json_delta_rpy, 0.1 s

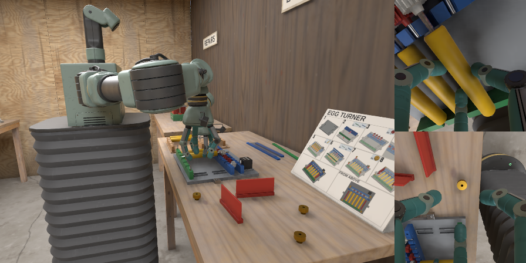R 338 -299 162, 0 0 -100, -85 53 0, 55, tips 0 -36 147, 31 18 147, -31 18 146. L 438 38 57, -3 1 -100, 0 -100 -1, 38, tips 0 24 147, 25 -13 146, -25 -13 146. Base. Camera 171 -1009 387, 22 95 -21, 97 -23 -2

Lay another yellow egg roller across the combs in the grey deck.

{"left": {"position": {"x": 0.0, "y": 0.1, "z": -1.6}, "grip": 0.16}}
